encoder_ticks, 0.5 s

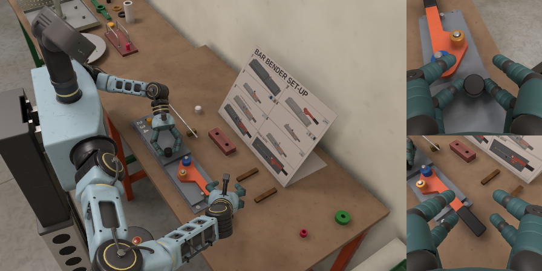R joints 42 105 -65 126 148 -31 11, 407 -263 164, 43 70 -57, 85 -53 0, 47, tips 19 -32 131, 19 31 131, -19 30 131, -19 -31 131. L joints 7 44 -33 124 -95 67 -148, 316 28 74, -12 -80 -58, -99 15 0, 45, tips 19 31 131, 19 -31 131, -19 -19 130, -19 20 130. Torso joints 767. Base. Camera 84 -869 1145, 26 63 -73, 93 -38 0
2530,3242,1303,3486,3733,1698,2172,47,19,-32,131,19,31,131,-19,30,131,-19,-31,131,2129,2546,1668,3458,963,2807,370,45,19,31,131,19,-31,131,-19,-19,130,-19,20,130,767,0,0,2048

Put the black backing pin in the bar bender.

2530,3243,1303,3486,3734,1698,2172,47,19,-32,131,19,32,131,-19,30,131,-19,-30,131,2123,2542,1661,3444,958,2799,353,45,19,31,131,19,-31,131,-19,-2,123,-19,2,123,767,0,0,2048
